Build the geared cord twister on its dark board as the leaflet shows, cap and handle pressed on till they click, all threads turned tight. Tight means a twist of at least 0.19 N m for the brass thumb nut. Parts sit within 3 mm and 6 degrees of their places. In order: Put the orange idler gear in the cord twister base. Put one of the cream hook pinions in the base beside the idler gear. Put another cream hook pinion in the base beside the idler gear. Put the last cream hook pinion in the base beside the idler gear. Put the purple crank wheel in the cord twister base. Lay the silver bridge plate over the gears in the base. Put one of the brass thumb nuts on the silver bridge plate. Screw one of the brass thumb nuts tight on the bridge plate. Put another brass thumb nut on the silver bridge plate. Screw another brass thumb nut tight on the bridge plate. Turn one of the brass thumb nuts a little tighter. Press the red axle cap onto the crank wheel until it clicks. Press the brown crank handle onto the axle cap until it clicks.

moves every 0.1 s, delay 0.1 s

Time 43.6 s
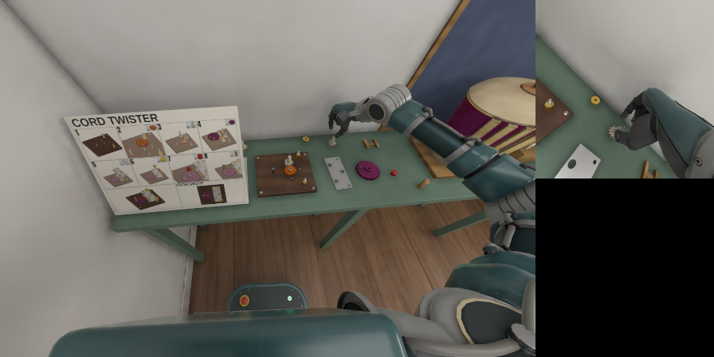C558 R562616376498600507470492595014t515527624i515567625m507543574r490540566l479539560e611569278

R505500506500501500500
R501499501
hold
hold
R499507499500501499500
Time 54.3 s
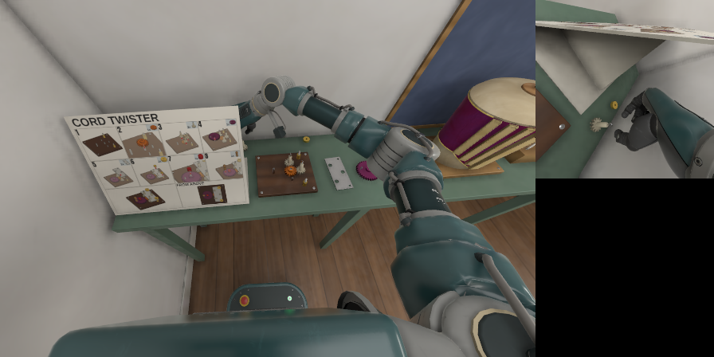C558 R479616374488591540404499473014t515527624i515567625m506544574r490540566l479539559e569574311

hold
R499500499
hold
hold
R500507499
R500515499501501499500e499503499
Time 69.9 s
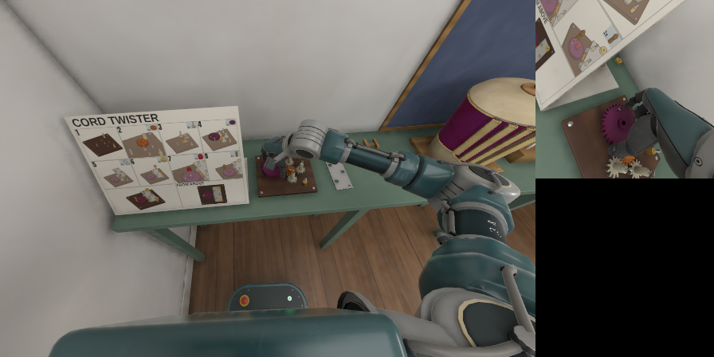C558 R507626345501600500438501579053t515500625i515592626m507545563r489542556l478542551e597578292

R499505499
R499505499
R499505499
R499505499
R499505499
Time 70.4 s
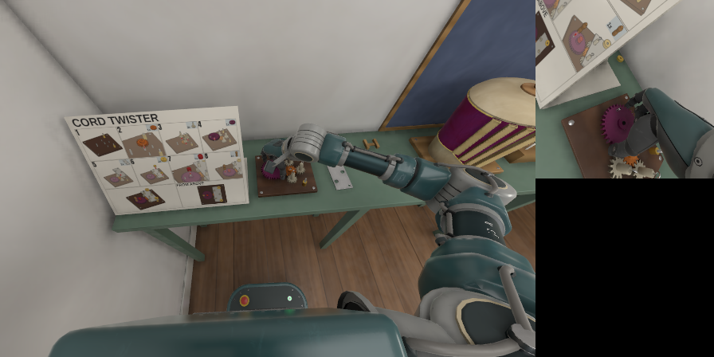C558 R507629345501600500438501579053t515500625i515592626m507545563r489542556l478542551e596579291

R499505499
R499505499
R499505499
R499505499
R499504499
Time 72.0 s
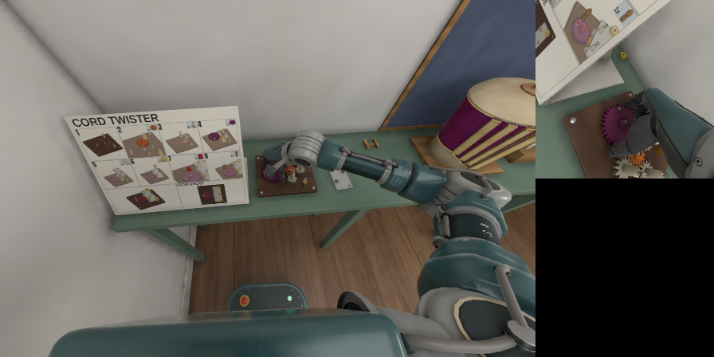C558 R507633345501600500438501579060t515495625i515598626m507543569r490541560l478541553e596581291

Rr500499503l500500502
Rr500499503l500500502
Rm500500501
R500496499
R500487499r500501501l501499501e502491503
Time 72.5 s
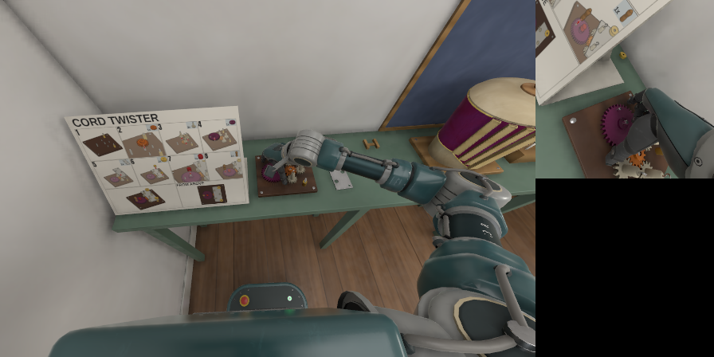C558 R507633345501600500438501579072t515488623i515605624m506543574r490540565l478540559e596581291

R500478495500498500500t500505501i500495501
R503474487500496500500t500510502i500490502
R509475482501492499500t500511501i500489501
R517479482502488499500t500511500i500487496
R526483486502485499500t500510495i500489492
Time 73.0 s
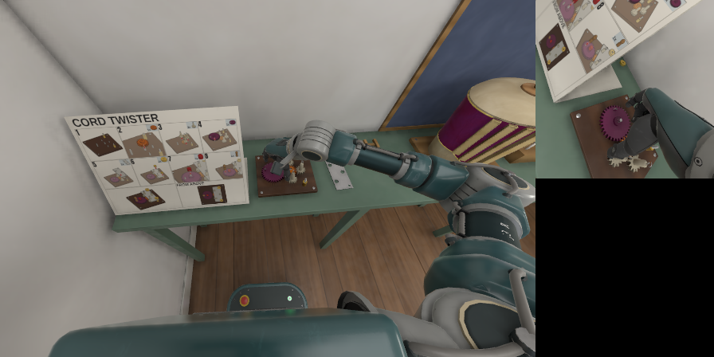C558 R509622340502600501432500573056t515498625i515594625m506543574r490540566l479539560e600576290

R535486492501482499500t500509493i500495496
R540487497501480499500t500505493i500498495
R542490499501480500500t500503499i500499500
R541492500502480500500t500504502i501493497m500500499r500500498l500500499
R541496501502480500500t500500499i500500499m501500500r500500499l500501500
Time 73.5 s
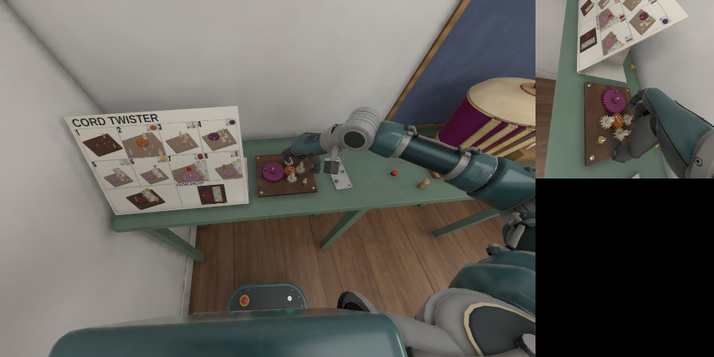C558 R531615337502600505410499544039t515509619i515584618m506543574r490540566l479539560e614564274

R540501502501479500500t498500497m501500500r500499500l500501500
R539506504501479500500t500498497m500500501r500500501l500500501
R539511507502479499500
R539516509501480498500
R536519511501480498500
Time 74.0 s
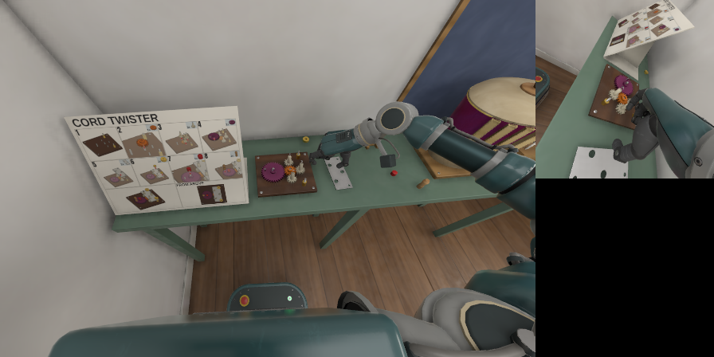C558 R550618340500600507401499513040t515509617i515585617m506543575r490540566l479539560e617562269

R531521512501482498500e494506510
R526519511501485498500
R519514508501489498500
R511509504501493499500
R504504501
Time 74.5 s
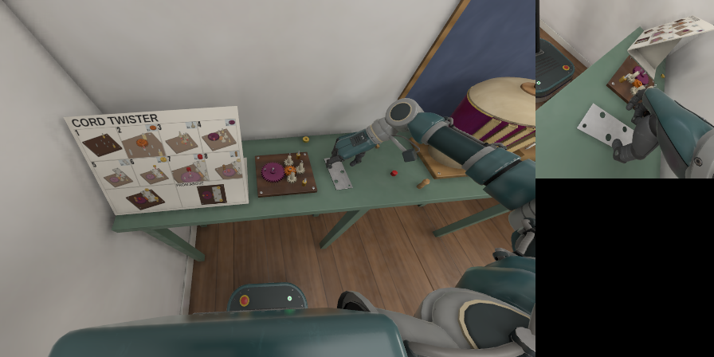C558 R564628345500600509401501485040t515509617i515585617m506543575r490540566l479539560e614566273

hold
hold
R499505499
R499512499500501499500
R499519499
R499521499501501500500
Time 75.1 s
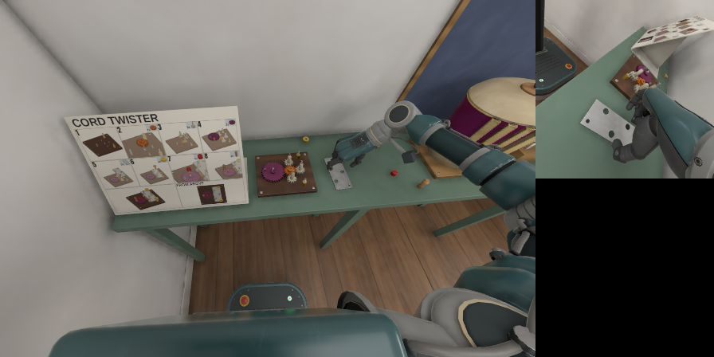C558 R564630345501600509401502485040t515509617i515585617m506543575r490540566l479539560e614567274

R499519499
R499513499t500502496i500498497
R499508499t500504500i500496500m500500499r500500499l500500499
R499504499t500501498i500498497r500501500
R500503499t500504496i500498498r500501500
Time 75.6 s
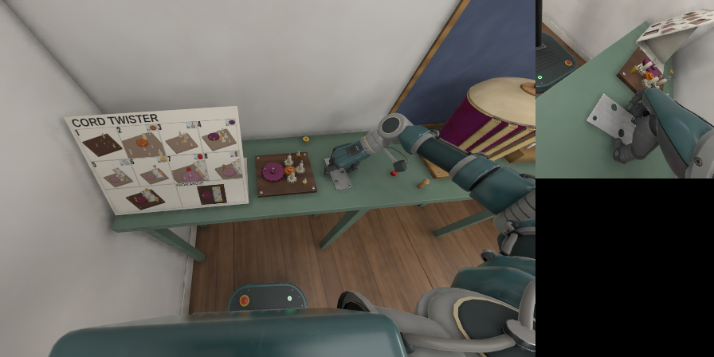C558 R564639346500600510401502486037t515511615i515582616m506543574r490540566l478539560e613570274

R500504499t501505498i501495499m500500499r500500499
Rt500505500m500500498r500500498l501500498
R500502499t500504500i501495499
Rm500500498r500500498
hold
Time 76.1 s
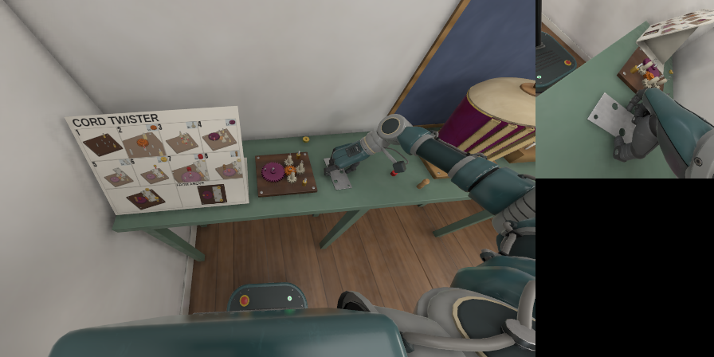C558 R564639346500600510401501486034t515514613i515581614m506544572r490541564l479539558e613570274

Rm500500499
R499500499
hold
R500499499
hold
R499499499
R499499499t500503499i500496499
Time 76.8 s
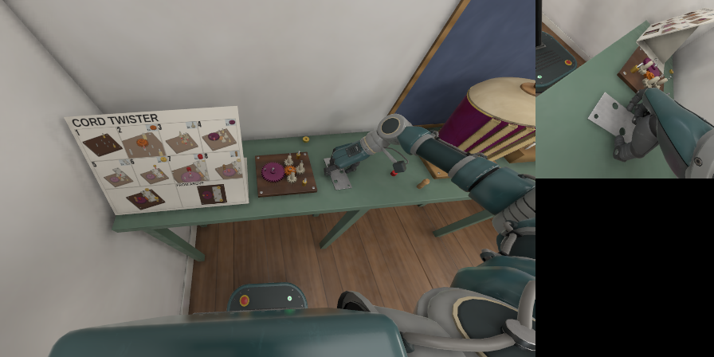C558 R564639346500600510401502486032t515515612i515580613m506544571r490540563l479539557e613570274

hold
R500498499i500495499m500500499r500500499l500501499
Rt501505499i501495499
Ri501494499
Rt500507498i501493498m500500499r500501499l500500499
R499498499
Rt500508498i501492498m500500499r500501498
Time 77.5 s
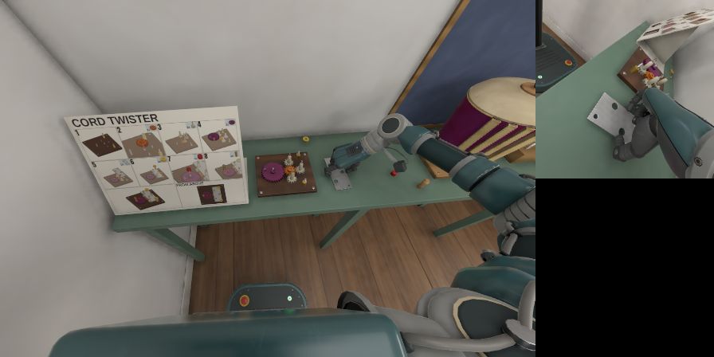C558 R564639345501600510401502486032t516514612i515579612m506544570r490541562l479540556e613570274

Rt500509498i501491498m500500499l500500499
Rt500510498i501490498m500500498
Rt500511498
R499494499t500512498i502489497r500500499
R499485499
R494475499t500513497i502487496m500500499l500501499
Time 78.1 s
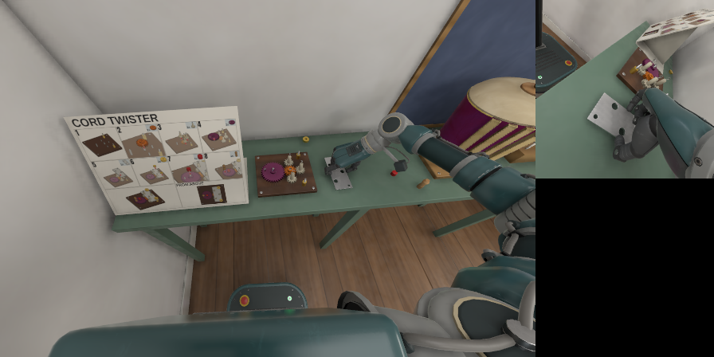C558 R564637345501600510401502486032t515515612i515580612m506544567r490541560l478540555e613570274

R485467499e502488503
R473464499500501500500t501514497i502485496m500501499r499501499
R461464499t501515496l501500499
R452469499499502501500t501516496i502484495m500501499r500500499
R447473499
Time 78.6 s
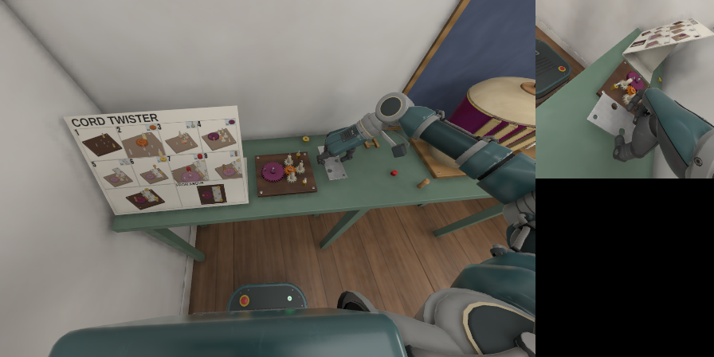C558 R552620345501600510401502487032t515515612i516579612m506544566r490542559l478541554e613565276

R448482499500502500500t501518496i502482495m500500499r500500499l500500499
R451491498500502500500e485501521
R460500498t501519495i502481494m500500499r500501499
R471505499
R484507499t501521495i503479493m500500499r500501499l500501499
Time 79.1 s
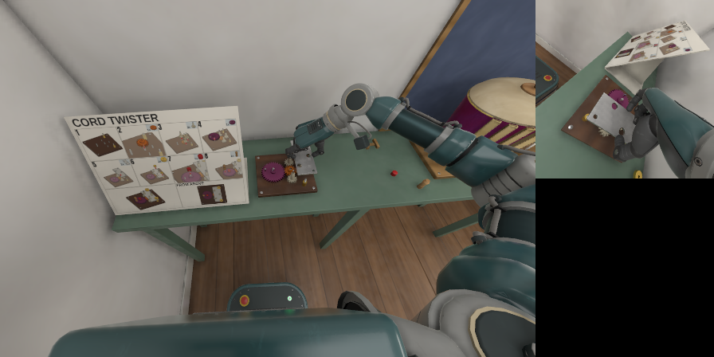C558 R529615346501600509400502490032t515515612i515579612m506545565r490542558l478541553e606566286

hold
R498500498t502522494i504478492m500500499r500500499
hold
R499499499
R499501500
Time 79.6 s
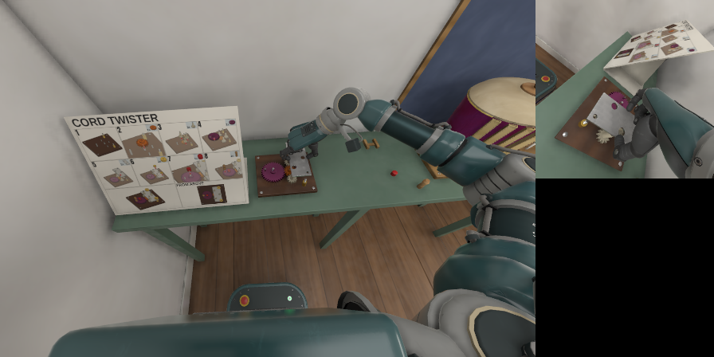C558 R526617345500600509400501490032t516515612i516579612m506545564r490543557l478542552e605567288

R499503499
R499505499499501499500
R499505499
R499505499
R499505499t501523494m500500499r499501499l500500499
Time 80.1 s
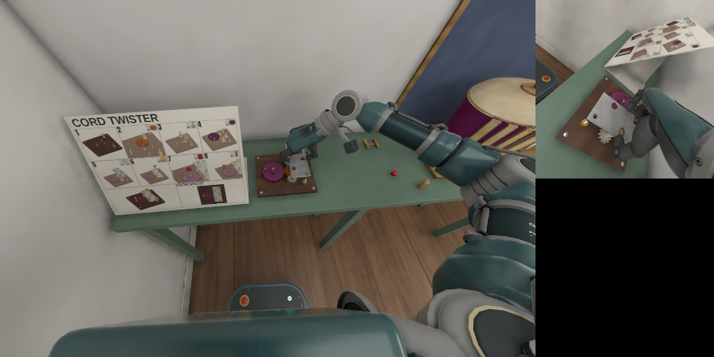C558 R526619345501600508400502491032t516515612i516579612m506545564r490543557l478542552e604568288

R500505499
R499505499
R499505499
R499505499
R499505499
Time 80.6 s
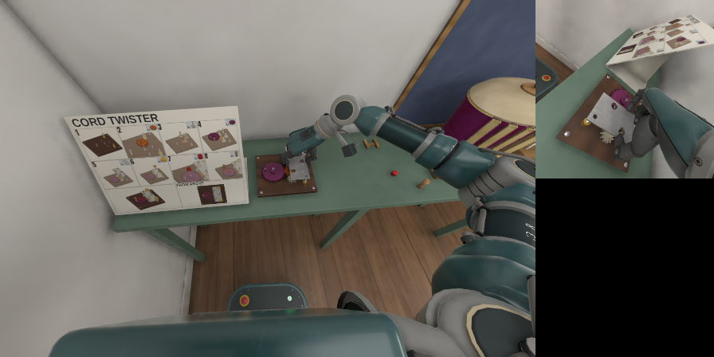C558 R526622346501600508400502491032t516515612i516580612m506545563r489543556l478542551e604569288

R499505499
R499505499
R500505499
R500505499
R499505499
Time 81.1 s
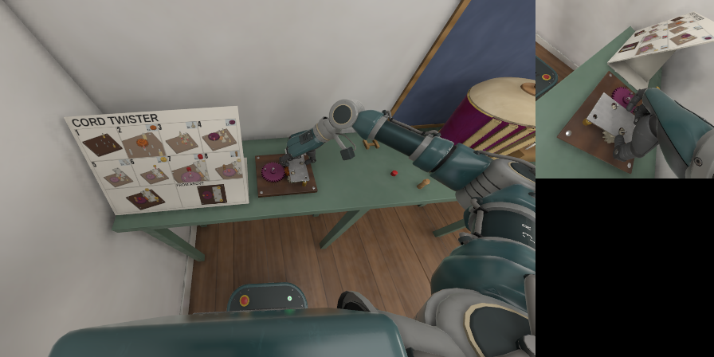C558 R526625346501600508400502491032t516515612i516580612m506545563r489543556l478542551e604570288

R499505499
R499505499
R499505499
R499505499
R499505499
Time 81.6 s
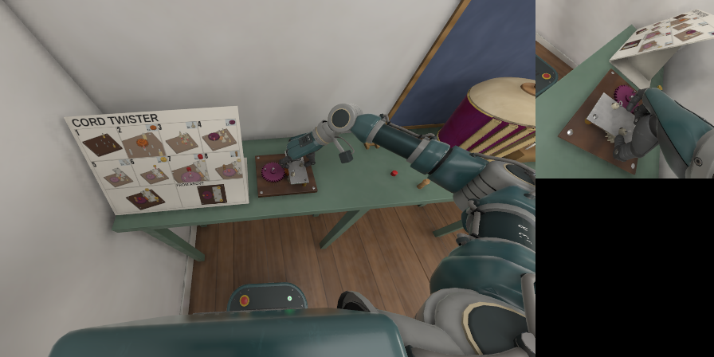C558 R526629346501600508400502491032t516515612i516580612m506545563r489543556l478542551e603572288

R499505499
R499503499
R499501499
hold
hold
Rt501516496i502484495
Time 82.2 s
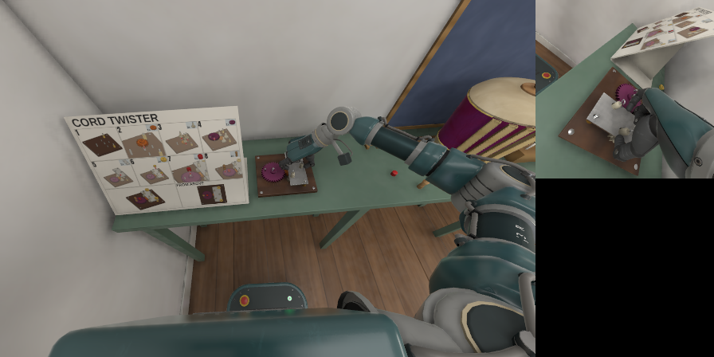C558 R526630346501600508400502491032t516515612i516580612m506545563r489543556l478542551e603572288

Rt500505499i500495499
Rt500499501i500501501
Rt500499502i500502503
Rt500498503i500502504
R499500499t499499502
Rt499498504i500501503
R499498499t498498504i500501502
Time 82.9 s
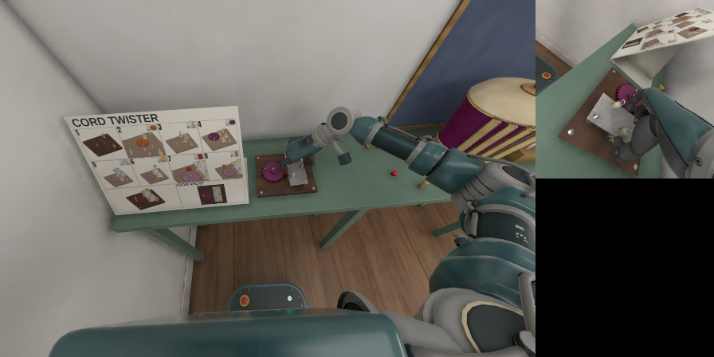C558 R526630346501600508400502491036t515513615i516582616m506545563r489543556l478542551e603572288

R499495499
R499489499
R499482499t502500500i500501500m500499503r500499502l500499501
R499475499t502499499m500500506r500498506l501497503
R499472499t501498499i499502500m500500506r500499504l501499504
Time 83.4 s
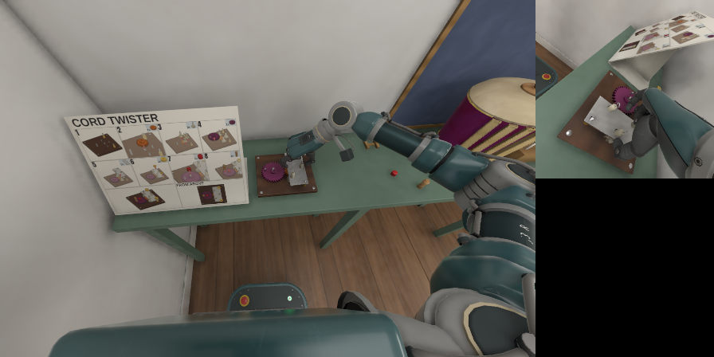C558 R526623346501600508400502491038t515511618i516583618m506544566r490542558l478541552e604570288

R500475499t500498499m500500506r500498506l501499503e502488502
R500482499m500500505r500499504l501500506
R500491499m500499505r501498503
Rt500499500r500500502
Rr500500502
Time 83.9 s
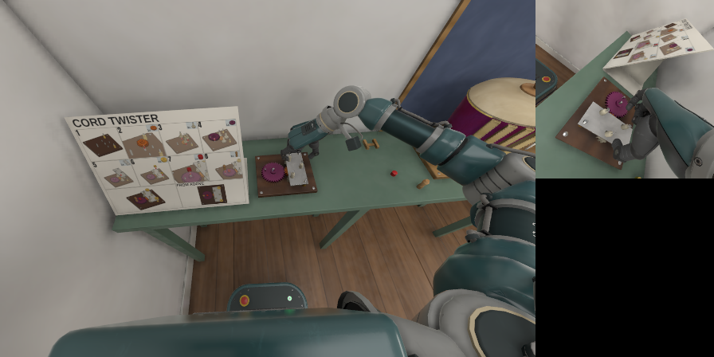C558 R526616346501600508400502491040t515509617i515585618m506543574r490540564l479539559e604567288

hold
Ri500501500
Rt500497502i500504503
Rt503491505i500511506
Rt498485506i500516506
Rt500484504
Ri501509499
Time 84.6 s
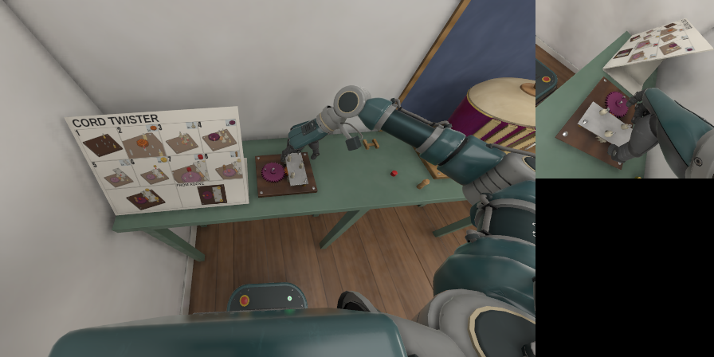C558 R526616346501600508400502491060t516497623i514600625m506543574r490540566l479539559e604567288

Rt502495500
Rt500497499
Ri500503499
Rt499499500
hold
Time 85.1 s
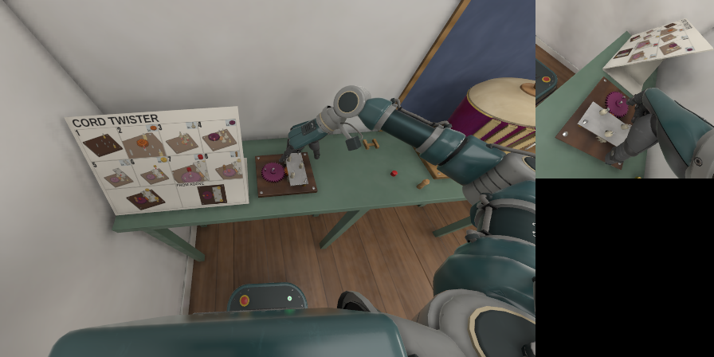C558 R526616346501600508400502491070t515488623i515602625m506543574r490540566l479539559e604567288

hold
hold
R492499504501498500500t500508502i500497501
R485498509503497500500t500514501i500491501
R476498514505495501500t500516501i500488501
R469498518506493502500t500511500i500490500
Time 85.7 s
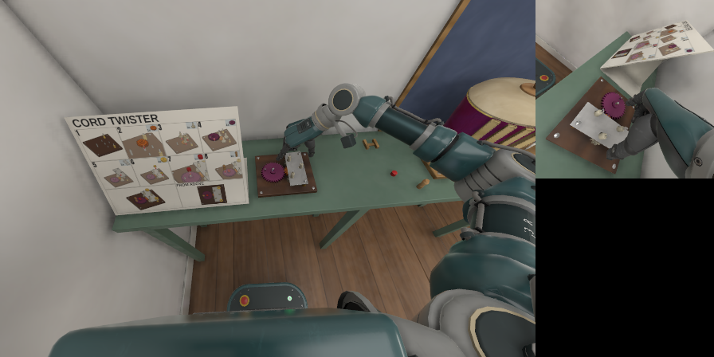C558 R522616348501599510401502488057t515498625i515597626m506543574r490540566l479539559e602567291

R461499522508492502500t500511500
R456500524509492503500t500513500i500494499
R454501522509491503500t500513500i500490500e466506524
R454502520509491504500t500510500i500489500e466504522
R452503519509491505500t500502500i500489500
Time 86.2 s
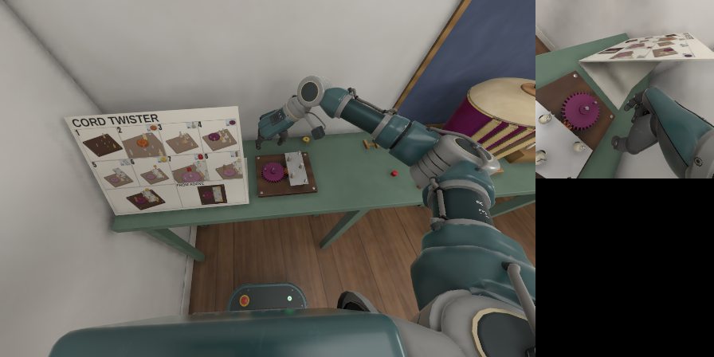C558 R499616362492597524404500472030t515517625i515581626m506543574r490540566l479539559e584571305

R452504518509492505500t500501500i500495500
R451506516509492505500t500501500i500495500
R451506514509492505500t500499500i500498500
R451509510509492504500t500507499i500490499m500500499r500500499l500500499
R452512507508492503500t500502500i500499500m500501500r500499500l500499500
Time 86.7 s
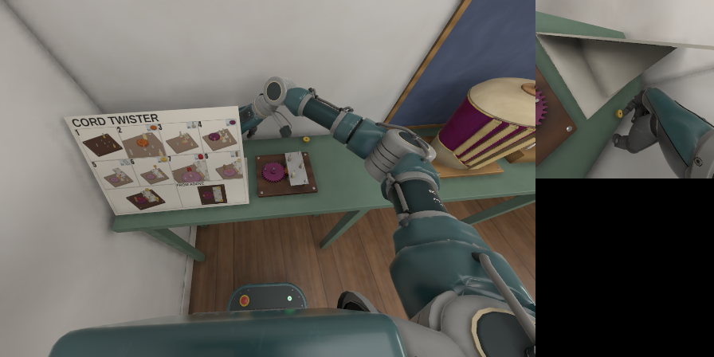C558 R477619371481592535409497459026t515518625i515574626m506543574r490540566l479539559e568575311

R456513506507492503500t500507499i500493499m500500499r500500499e461506506
R463513506506494502500t500499500i500503500m500500501r500500501l500500501
R474510506505496500500
R482507504504497500500
R491503502502498500500
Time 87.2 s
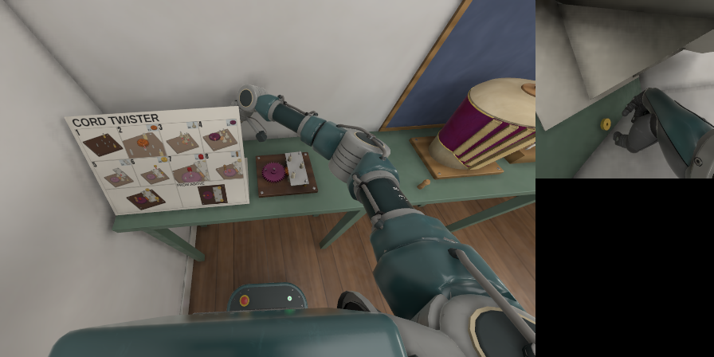C558 R458625375475587542414500449021t515522624i516572625m506543574r490540566l478539560e549578314

hold
hold
R500505500500501500500
R500512500
R500519500501501499500
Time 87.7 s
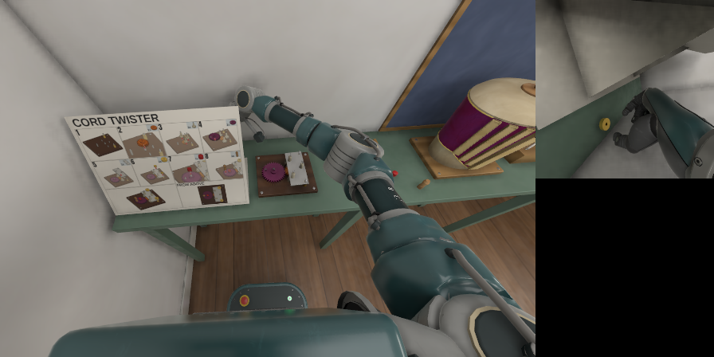C558 R457628376474587543414500448022t515521624i516573625m506543575r490540566l478539560e546580314

R500521499501501499500
R500518499
R500514499
R499507499
hold
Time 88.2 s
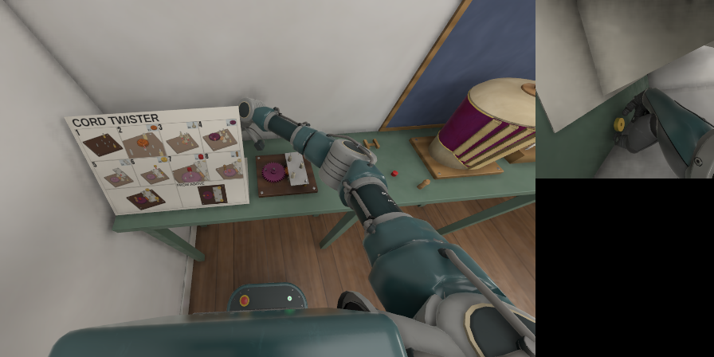C558 R457636376475587543414501449022t515521624i516573625m506543575r490540566l478539560e544583312

hold
Rt500502500i500498500
Rt500505500i500496500
hold
Rt500504500i500496500
Rt500503500i500496500
Rt500503500i500496500
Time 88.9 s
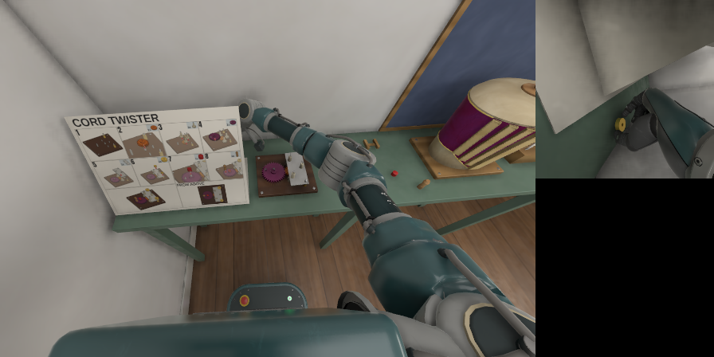C558 R457636376475587543414501449016t515525624i516569625m506543574r490540566l478539560e544583312

Rt500504500i500496500
Rt500504500i500495500
Rt499500500i500499500
Rt500504499i500495499m500500499r500500499l501500499
Rt501509497i501491497m500500497r500500497l501500497
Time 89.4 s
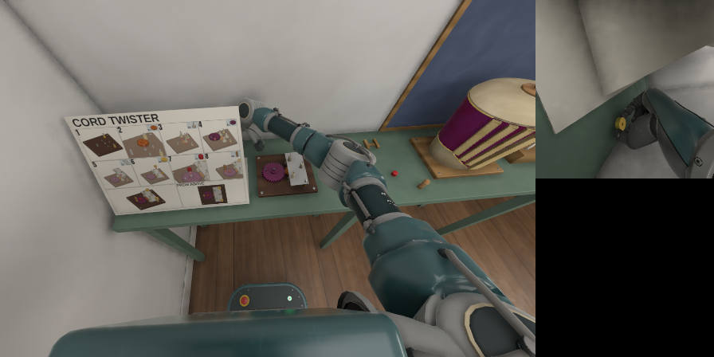C558 R457636376475587543414501449012t515527625i516565626m506543574r490540566l478539560e544583312

Rt501512497i501489497
Rm500500497r500500497
Rt501512497i502489497m500500497r500500497l501500497
Rt501511497m500500497
Rm500500497r500500497
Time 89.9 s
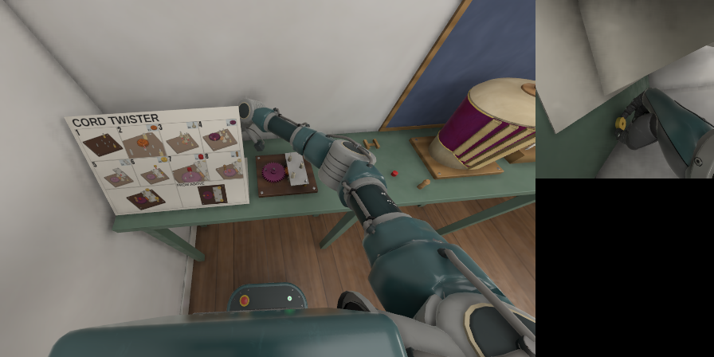C558 R457636376475587543414501449010t515529624i516564625m506543570r490540561l479539555e544583312

Rm500500497r500500497l500500498
R500498499
R500491499m500500497r500501497l500500498
R501482499
R507476496500502501500m500500497l500501498
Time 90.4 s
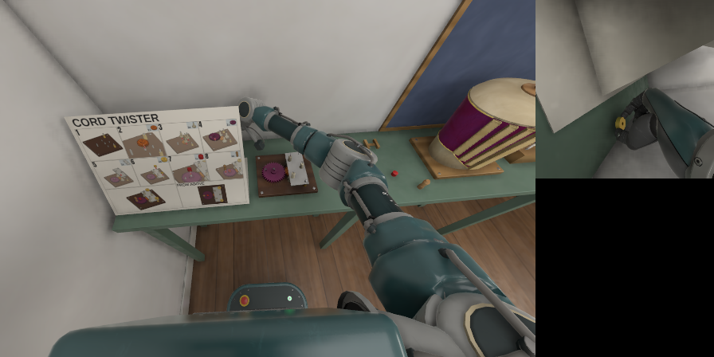C558 R457634376475587543414501449010t515529624i516564625m507544566r490540558l479539553e545583312

R517474494499505501500e528490502
R530477491498509502500m500501498r500501499e542491498
R539480490498513502500
R541485491498516502500r499501499l500501499
R537487493498518501500
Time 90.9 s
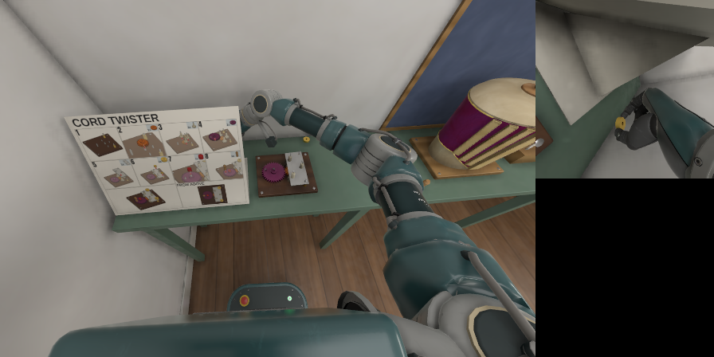C558 R471623372480587545407498463010t515529624i516564625m507544563r490541557l478540551e562579312

R532491493498519500500
R529493492499520500500r500502499l500501500
R527496489500520500500
R527497487500520499500
R525496486499520499500
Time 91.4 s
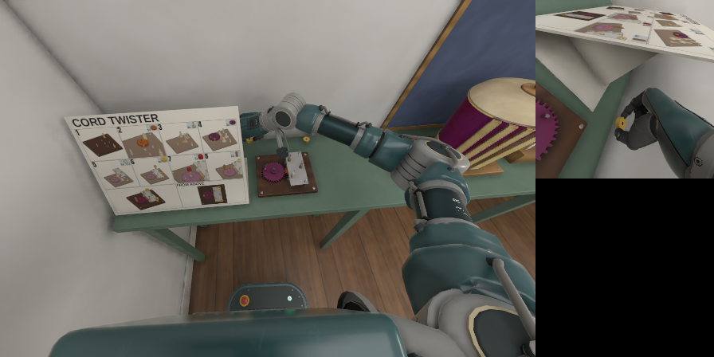C558 R489619368497587549400497500010t515529624i516564625m507545563r490543555l478542551e583576303

R524495486499520499500
R523495485499519499500
R522494484500519499500
R521493484500520499500
R520493482500520499500
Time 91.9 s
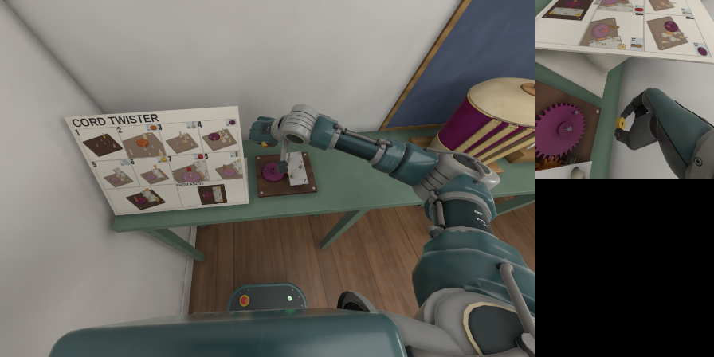C558 R501616361513588546405498531010t515529624i516564625m507545563r490543555l478542551e590577298

R519493482500520498500e508501493
R519493482499520498500
R518493482499520498500
R519494482499519498500
R519496482500519498500
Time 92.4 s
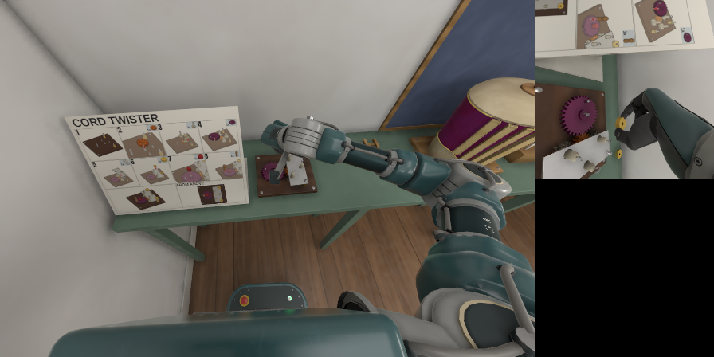C558 R513613351531587537424500565010t515529624i516564625m507545563r490543555l478542551e595578294

R520496483500520498500
R520497483499520498500
R520499483499520498500
R520503483499519498500
R519507482499519499500
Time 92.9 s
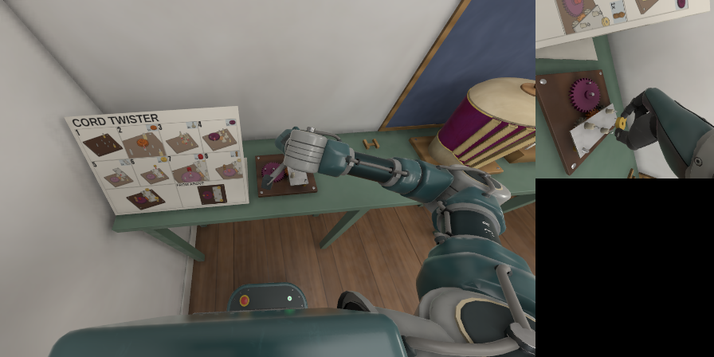C558 R523612343543587525448501586010t515529624i516564625m507545563r490543555l478542551e595580292

R517512481500518499500e501506495
R514516480500515499500
R509516483501511500500
R505514486501507500500
R502508492t502511498
